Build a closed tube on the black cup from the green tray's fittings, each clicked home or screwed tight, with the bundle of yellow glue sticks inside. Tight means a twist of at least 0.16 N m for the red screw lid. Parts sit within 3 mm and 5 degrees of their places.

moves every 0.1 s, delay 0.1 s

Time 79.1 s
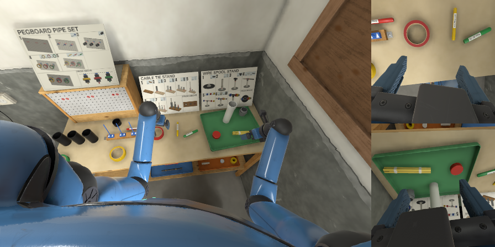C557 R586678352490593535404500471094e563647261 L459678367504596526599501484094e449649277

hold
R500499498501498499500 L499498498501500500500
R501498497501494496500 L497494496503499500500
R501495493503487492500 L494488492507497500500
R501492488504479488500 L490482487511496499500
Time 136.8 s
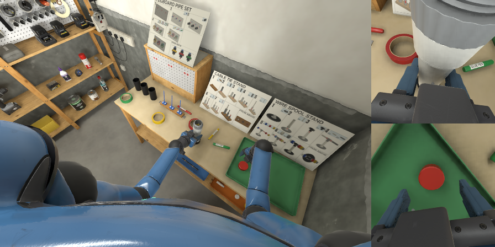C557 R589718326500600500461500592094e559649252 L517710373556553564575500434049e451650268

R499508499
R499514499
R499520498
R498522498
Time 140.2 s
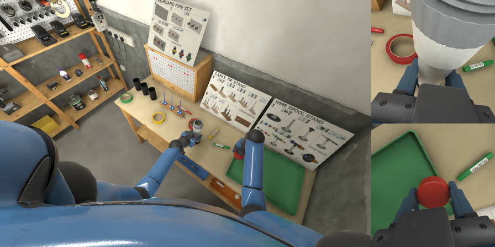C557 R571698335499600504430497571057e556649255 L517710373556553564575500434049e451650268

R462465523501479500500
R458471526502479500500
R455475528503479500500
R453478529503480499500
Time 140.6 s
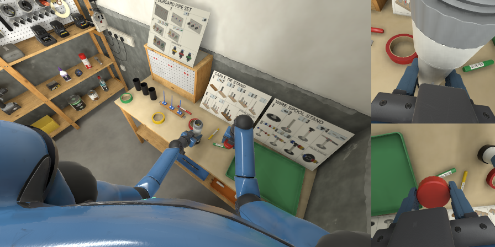C557 R552685346498600507410496544057e553646265 L517710373556553564575500434049e451650268

R453479529502480499500
R453479528502480500500
R453479528502480500500
R456482526501481499500
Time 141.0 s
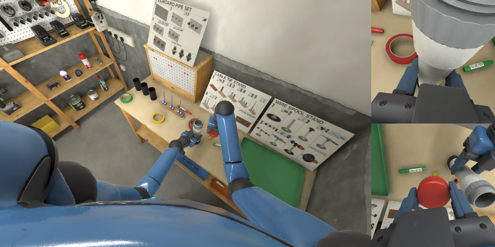C557 R531675359498600509401496514057e545640278 L517710372556553564575500434049e451650268

R461487523499484498500
R469492519497488498500
R478497514496492499500
R486501508496496499500
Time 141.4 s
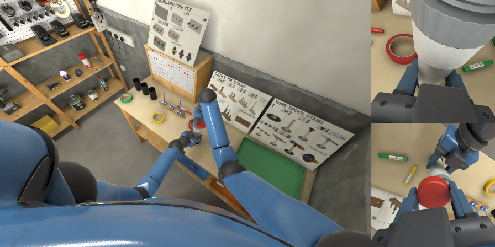C557 R517672367499600504400499495057e538632290 L517710372556553564575500434049e451650268

R494502503496499499500
R498502501
R499501500499500500500
hold
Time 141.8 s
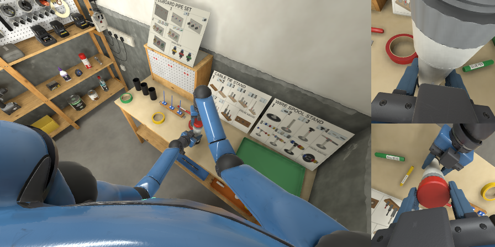C557 R515673368500600500400500493057e536629293 L517710372556553564575500434049e451650268

hold
hold
R501500502
R501501504
R501503505
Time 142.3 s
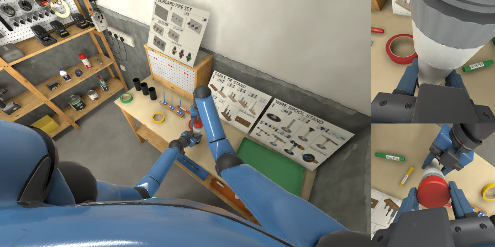C557 R515673369500600500400500493057e536629293 L517710373556553564575500434049e451650268

R500504505
R500506503
R500507501
R500506500
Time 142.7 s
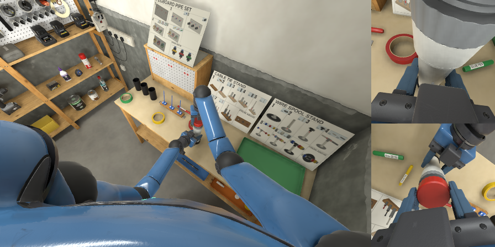C557 R515676370500600500400500493057e536628294 L517710372556553564575500434049e451650268

R500504499500504500500
R500502499500523500500
R500503499500544500500
R500503500500553500500
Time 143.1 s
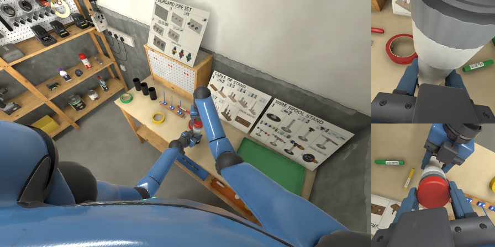C557 R515676371500600500404500528057e536628294 L517710373556553564575500434049e451650268

R500503500500554500500
R500503499500554500500
R500503499500555500500
R500503499500555500500
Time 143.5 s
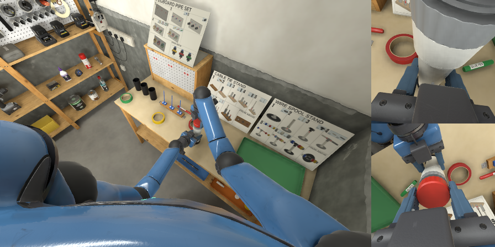C557 R515676371500600500457500590057e536628294 L517710373556553564575500434049e451650268

R500503499500554500500
R500503499500554501500
R500503499499555501500
R500503499499555500500
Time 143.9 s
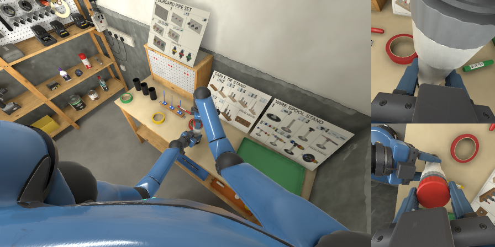C557 R515676371500600500538500593057e536628294 L517710373556553564575500434049e451650268

R500503499499554500500
R500503499500555500500
R500503499500555500500
R500503499499554501500
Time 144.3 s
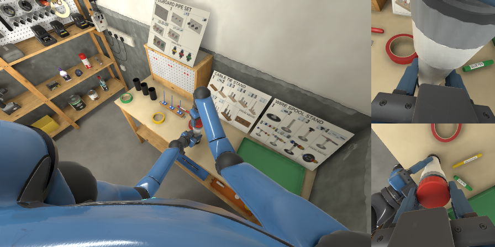C557 R515676371500600501594499534057e536628294 L517710373556552564575500434049e451650268

R500503499499555501500
R500503499500555501500
R499503498500554500500
R499503499500555501500
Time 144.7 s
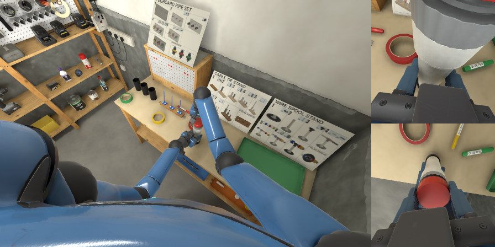C557 R515677371501600501588500453057e536628294 L517710372556552564575500434049e451650268

R500503499500555501500
R500503499499554501500
R499503499500555501500
R499503499500555501500
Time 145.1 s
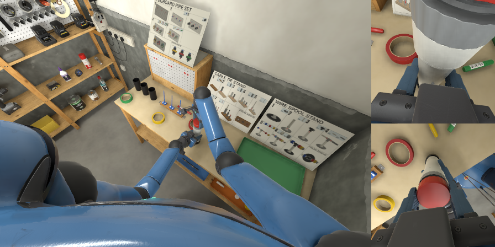C557 R515677371500600500524500403057e536628294 L517710372556553564575500434049e451650268

R499503499500554501500
R499503499500554501500
R499503499500555501500
R500503499500555501500
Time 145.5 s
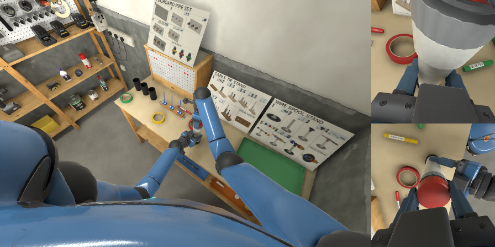C557 R515677371500600500444501417057e536628294 L517710373556553564575500434049e451650268

R500503500500551500500
R499503500500531500500
R499502499500511500500
hold
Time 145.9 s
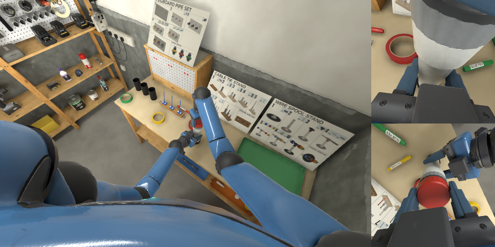C557 R515677371500600500412501453057e536628294 L517710373556553564575500434049e451650268

hold
R500500500
hold
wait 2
R500500500500500500515
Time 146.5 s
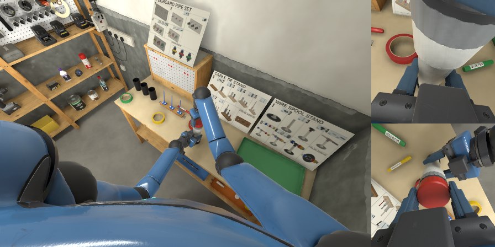C557 R515677370500600500412500453057e536628294 L517710372556553564575500434049e451650268

hold
hold
hold
hold
hold
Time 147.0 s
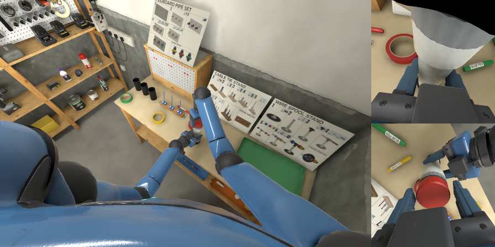C557 R515677370500600500412500453072e536628294 L517710372556553564575500434049e451650268

R500500500500498500500
R500501500500480500500
R500501499500457500500
R500501499500445500500
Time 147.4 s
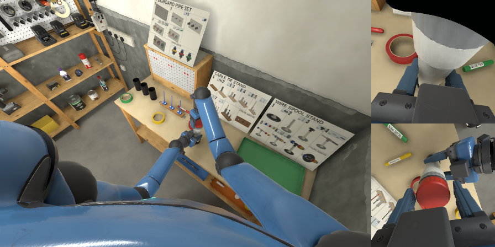C557 R515677370500600500432500427072e536628294 L517710372556553564575500434049e451650268

R500500500500443500500
R500499500500443500500
R500499500500442500500
R500500500500442500500
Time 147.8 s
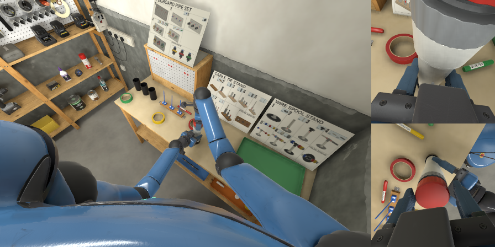C557 R515677370500600500514500401072e537629294 L517710372556553564575500434049e451650268

R500500500500443500500
R500499500500443500500
R500499500500442499500
R500499500500442499500
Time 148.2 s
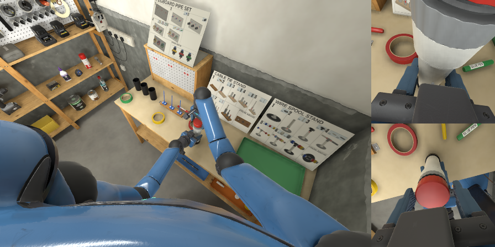C557 R515677370500600500586500449072e536629294 L517710372556553564575500434049e451650268

R500499500499443500500
R500499500500443500500
R500499500500442500500
R500500500500442500500
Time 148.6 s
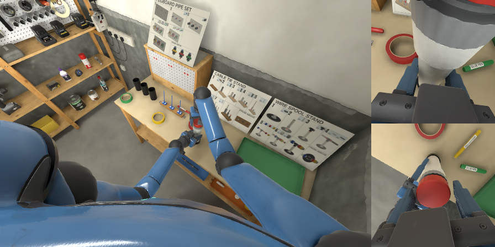C557 R515677370500600500594500535072e536628294 L517710372556553564575500434049e451650268

R500499501500443500500
R500499500500443500500
R500499500500442500500
R500500500500442500500
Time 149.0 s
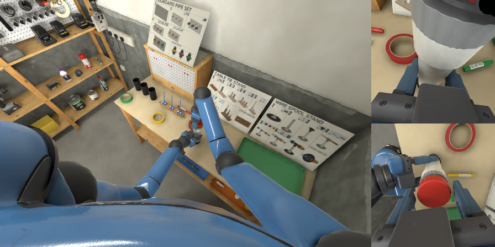C557 R515676370500600500532500595072e537628294 L517710372556553564575500434049e451650268

R500500500500444500460
R500500500500463500460
R500499500501486500460
hold
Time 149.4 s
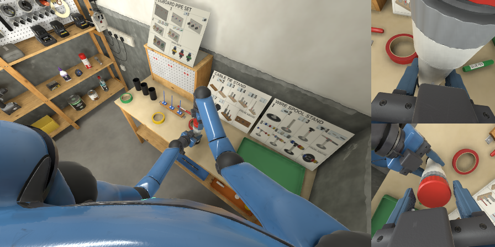C557 R515676370500600500477500597059e537628294 L517710372556553564575500434049e451650268

R500500499500500500460
R500500499499500500490
R500500500499502500490
R500500499500521500490
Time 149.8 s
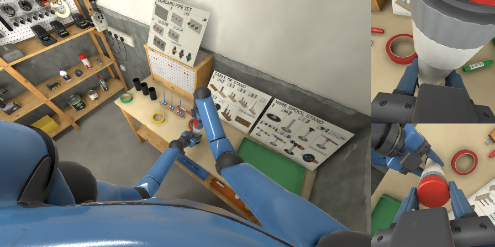C557 R515676370500600500477500597056e536628294 L517710372556553564575500434049e451650268

R500500499500544500500
R500501499499555500500
R500501500499557500500
R500501499499557500500
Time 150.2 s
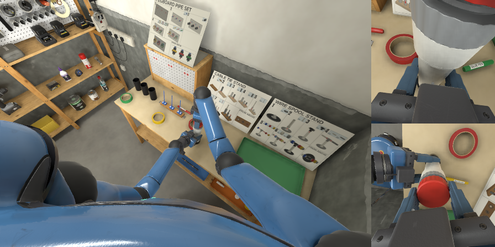C557 R515676371500600501552499586056e536628294 L517710372556553564575500434049e451650268

R500501499499558500500
R500501499499558500500
R500501499499557500500
R500501499499558500500
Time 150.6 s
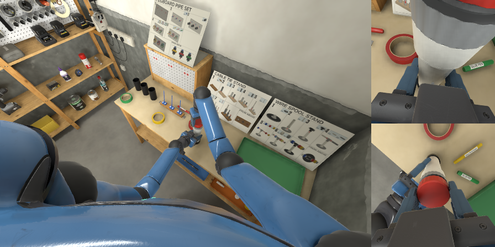C557 R515676371500600501599500514056e536628294 L517710372556553564575500434049e451650268

R500501499499558501500
R500501499499557501500
R500501499499557501500
R500501499499558501500
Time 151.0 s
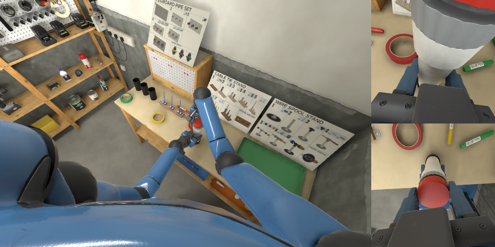C557 R515677371500600500573500431056e536628294 L517710372556553564575500434049e451650268

R499501499500558501500
R499500499500558500500
R499500499499557501500
R500501500500557501500
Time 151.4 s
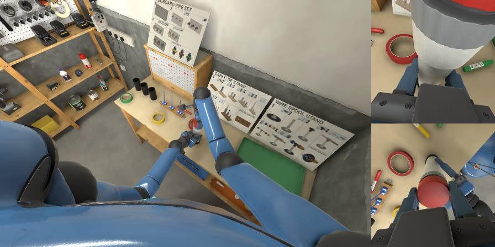C557 R515677370500600500492500400056e536628294 L517710372556552564575500434049e451650268

R500501500500558501500
R500501499500558501500
R499501500500556500500
R499500500500538500500
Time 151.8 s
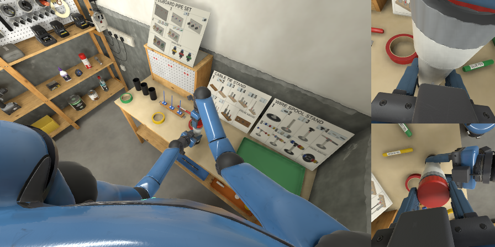C557 R515677370500600500418500443056e536628294 L517710372556553564575500434049e451650268

R500500500500514500500
hold
hold
R500500500500500500515
hold
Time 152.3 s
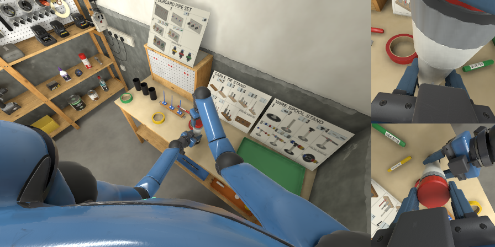C557 R515677370500600500411500454056e536628294 L517710372556553564575500434049e451650268

hold
hold
R500500500
hold
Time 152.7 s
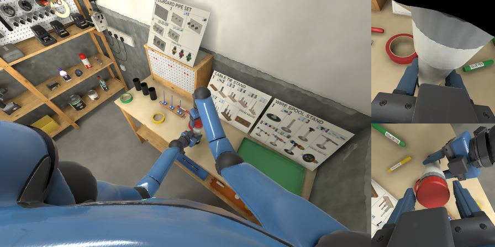C557 R515677370500600500411500454071e536628294 L517710372556553564575500434049e451650268

R500500500500491500500
R500500500500468500500
R500500500500450500500
R500500500500444500500
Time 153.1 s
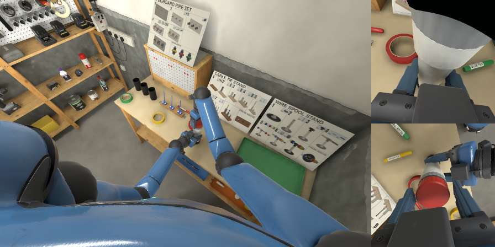C557 R515677370500600500440500420071e536628294 L517710372556553564575500434049e451650268

R500499500500442500500
R500499500500442500500
R500500500500442500500
R500500500500442500500
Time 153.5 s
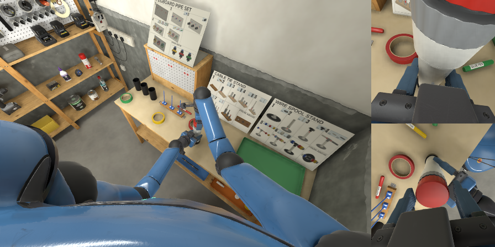C557 R515677370500600500525500403071e536628294 L517710372556553564575500434049e451650268

R500500500500443500500
R500500500499443500500
R500500500500442500500
R500499500500442500500
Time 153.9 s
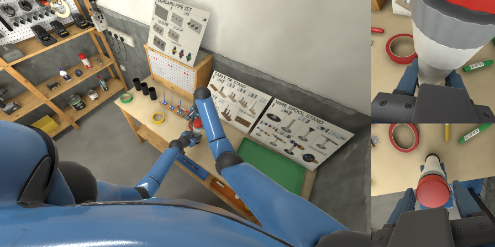C557 R515677370500600500591500459071e537628294 L517710372556553564575500434049e451650268

R500500500500443499500
R500500500500443500500
R500500500500442500500
R500500500500442500500
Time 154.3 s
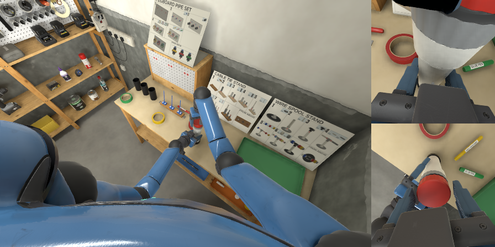C557 R515677370500600500589500545071e537628294 L517710372556553564575500434049e451650268

R500500500500443500500
R500499500500443500500
R500499500500442500500
R500500500500442500500
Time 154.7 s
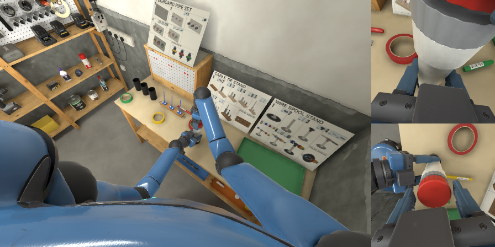C557 R515677370500600500521500598071e536628294 L517710372556553564575500434049e451650268

R500500500500451500460
R500500500500474500460
R500500500500493500460
R500500500501500500460
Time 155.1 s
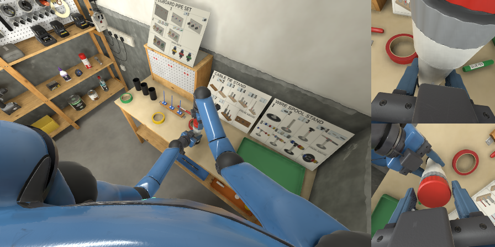C557 R515677370500600500476500597058e536628294 L517710372556553564575500434049e451650268

R500500499500501500490
R500500500500500500490
R500500500500509500490
R500500500500533500500
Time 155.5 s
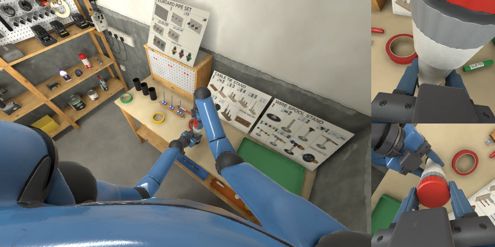C557 R515677370500600500482500598057e536628294 L517710372556553564575500434049e451650268

R500500500500551500500
R501500499500556500500
R501500499500557500500
R500500499500558500500
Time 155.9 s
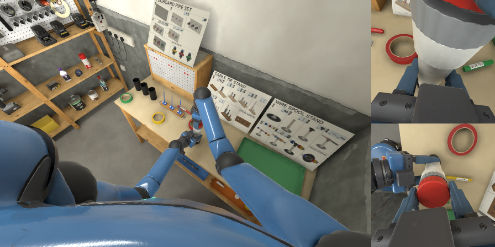C557 R515677370499600501560500580057e537629294 L517710372556552564575501434049e451650268

R500500500499558500500
R500500500499558500500
R500500499499558500500
R500500499499557500500
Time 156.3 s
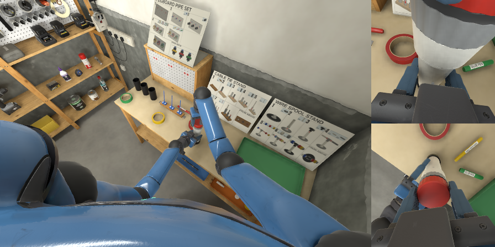C557 R515677371500600501600500502057e537628294 L517710372556553564575500434049e451650267

R500500499499557500500
R500500499499558500500
R500500499499558500500
R500500499499558500500
